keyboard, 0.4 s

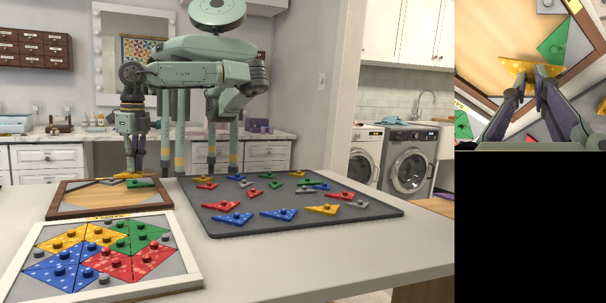R -252 207 815, 0 100 0, 39 0 92, 12. Base. Camera 293, 1 19 98, 100 -4 0

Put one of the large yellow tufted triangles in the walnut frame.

> a92 f10 w3 q6 x12
